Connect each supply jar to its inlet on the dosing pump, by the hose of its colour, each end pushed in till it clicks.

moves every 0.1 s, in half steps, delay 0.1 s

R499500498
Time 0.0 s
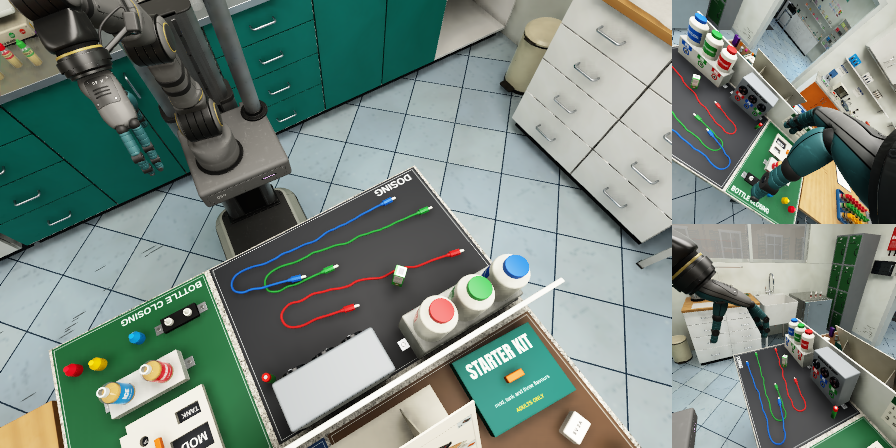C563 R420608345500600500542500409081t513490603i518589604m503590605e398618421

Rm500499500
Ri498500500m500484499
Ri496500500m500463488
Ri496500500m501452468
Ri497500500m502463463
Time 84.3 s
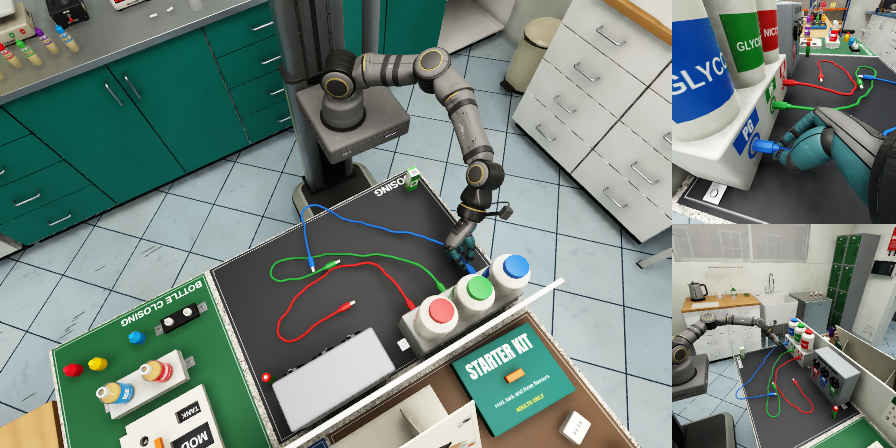C563 R566710328535572441408517466000t510534603i514544605m505538553e553665443

R494494502e481454490
Re473442485
Re468440482
R496492501e464444479
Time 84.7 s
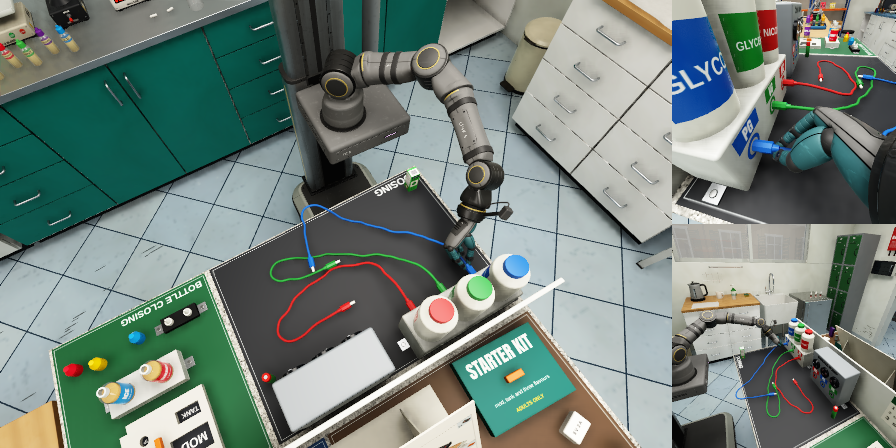C563 R566710328535573441407517466000t510534603i514543605m505538553e549658440

Re461446476
Re460450475
R496490501t505520491i504479488m500500499e458454473
Rt505514494i503486492m500500501e467466481
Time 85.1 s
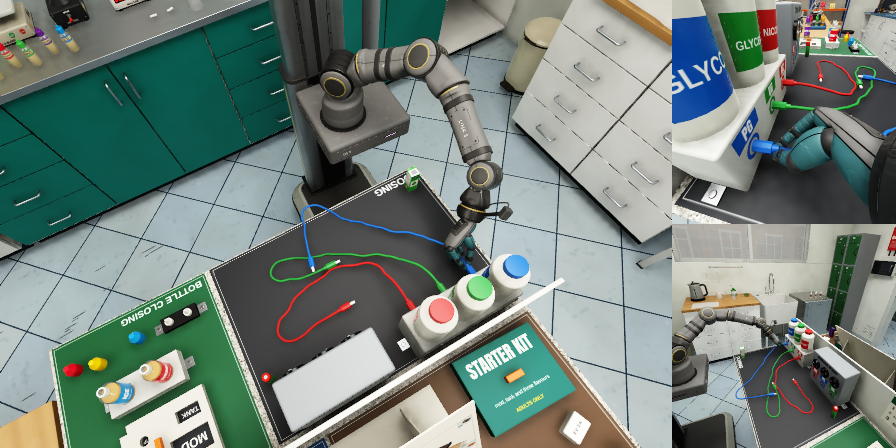C563 R566710328535573441407517466000t510534603i514543605m505538553e543651436

Rt503500499i500501498m500500505
Rt503489502i499513501m500498506
R496490501t503487502i499515501m500499507
Rt504487501i499515501
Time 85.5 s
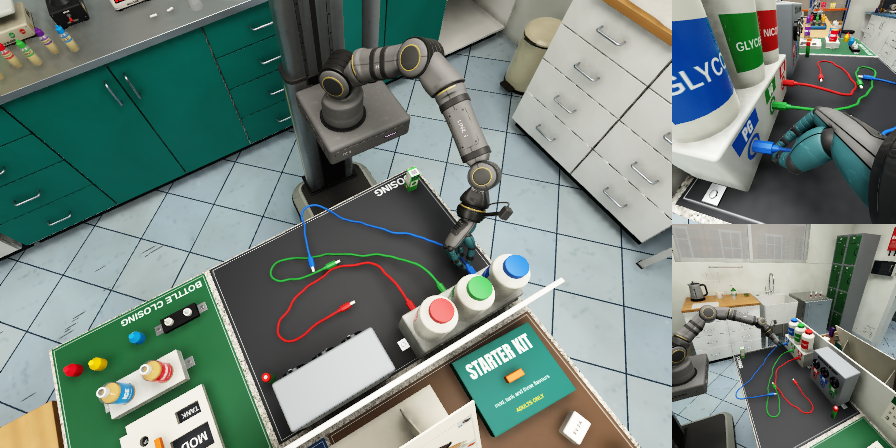C563 R565709328535572441408517466002t510528604i514549605m505536558e541648435

Rt502493500i499507500m500501503
Rt500498500i499501500
R499498503i500499500m500500501
R494480511500496500500
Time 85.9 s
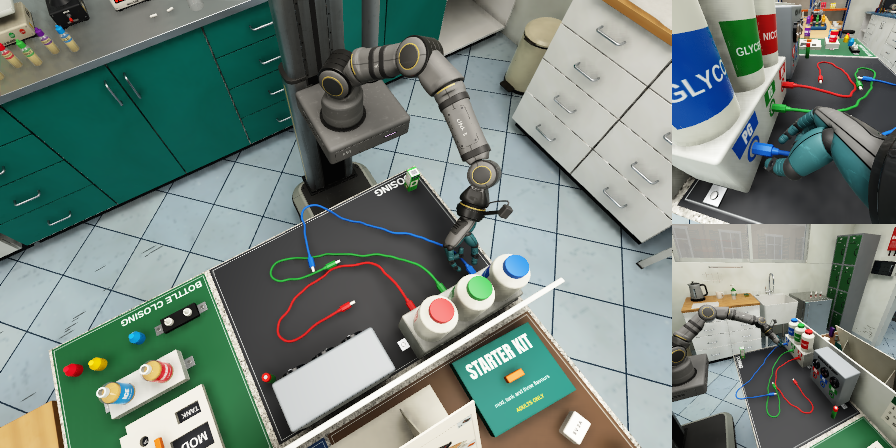C563 R565709329535572441408517465016t513519604i512559605m505537562e541648435

R484456521500492500500t500501500
R477444530498482501500
R471446535496470501500
R468460538494460502500
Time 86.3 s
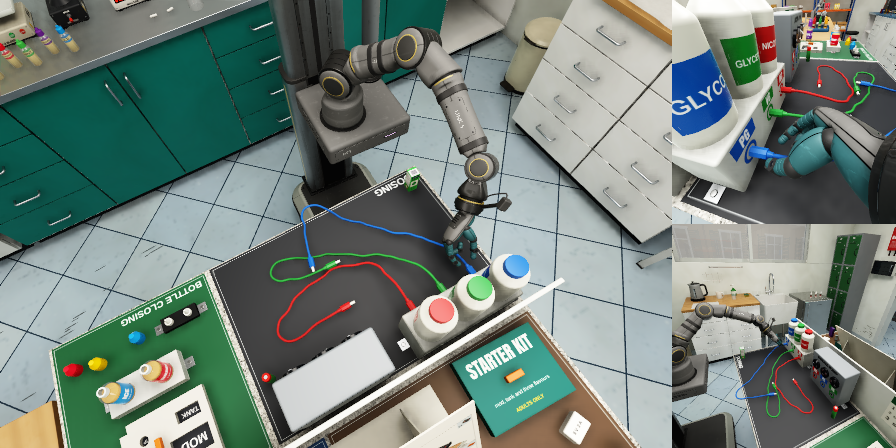C563 R564703332539572442410516460015t513520605i513558605m506536562e537640440

R468470538494454502500
R469478537494452502500
R471482537494452502500
R472486534496454501500
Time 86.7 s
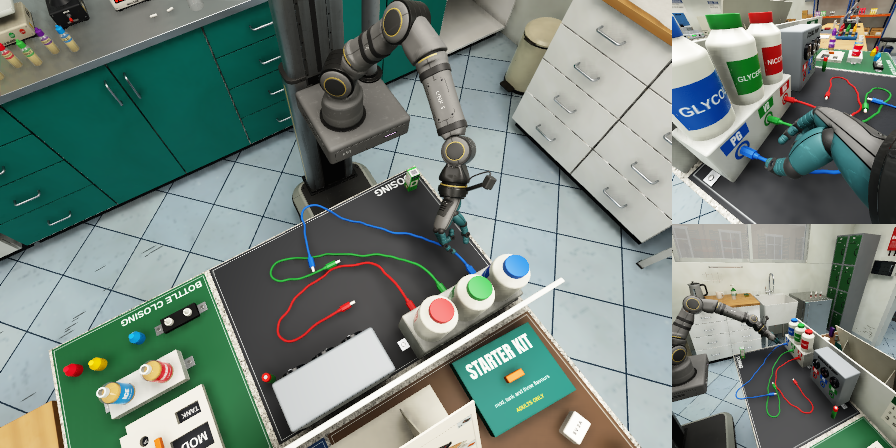C563 R559698338551571451422514439015t513520605i513558605m506536562e529630447

R474488532496454501500
R473490530496454501500
R475492529494454502500
R475492525493458503500
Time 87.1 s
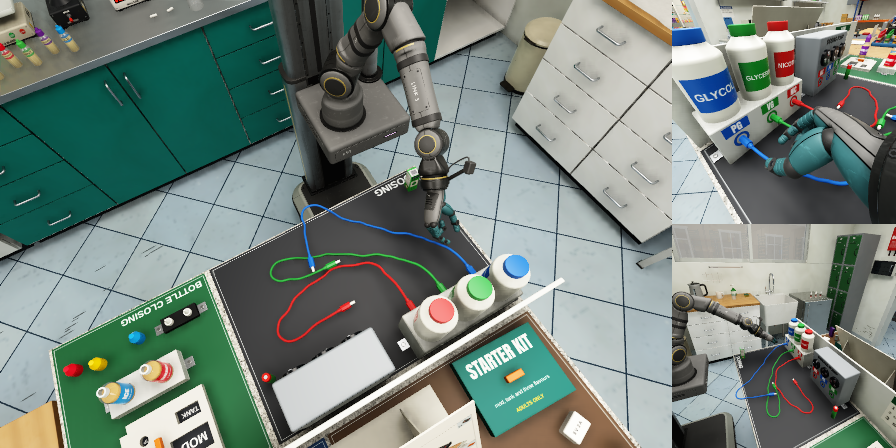C563 R555696344561570464440511421015t513520605i513558605m506536562e517624448

R481494522494464500500
R484494519496468501500
R484496521496468501500e467490502
R483498524496462501500e477496507
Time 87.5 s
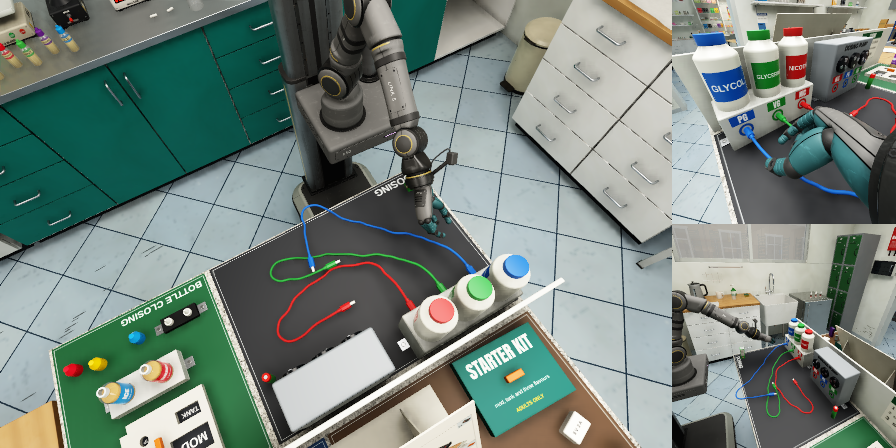C563 R552695348567570474457507410015t513520605i513558605m506536562e509620447

R478506528499458503500e480504510
R475504531497454503500e487500505
R474506532497452503500e496500500
R475506531495452504500e503502497
